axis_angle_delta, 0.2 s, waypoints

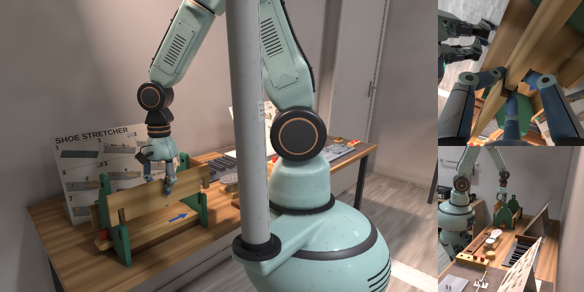R 255 203 171, -4 2 -100, 100 0 -4, 3, tips 0 -15 146, 6 5 144, -4 5 145. Base. Camera -367 546 510, 72 -63 -30, -66 -75 -1

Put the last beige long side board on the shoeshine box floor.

position: 0.0 0.0 0.0; rotation: 0.98 0.10 0.19 0.3; gripper: 2.2; thumb: 0.0 2.4 -1.4; index: -2.6 -1.6 -2.2; middle: 2.6 -1.7 -2.4
base: 0.0 0.0 0.0
